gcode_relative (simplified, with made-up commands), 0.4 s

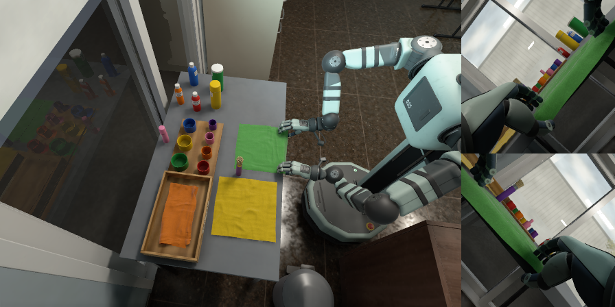R 516 -102 -17, 63 -3 -77, 77 -1 63, 38, tips 13 14 105, 18 64 105, 4 65 105, -11 65 102. L 538 91 -14, 61 -15 -77, -76 17 -63, 38, tips 12 -14 104, 17 -65 105, 4 -65 105, -10 -65 102. Base. Camera 775 577 971, -1 -50 -87, -100 0 1

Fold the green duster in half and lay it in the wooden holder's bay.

T1 G91 G1 X0.0 Y0.0 Z0.0 A0.0 B0.0 C0.0 S37.7
T2 G91 G1 X-2.1 Y-0.1 Z-0.8 A-0.3 B-0.4 C0.0 S43.4
T2 M100 (thumb) -0.2 3.9 0.0
T2 M100 (index) 0.0 -4.6 0.0
T2 M100 (middle) 0.0 -2.8 0.0
T2 M100 (ring) 0.0 -3.0 0.0
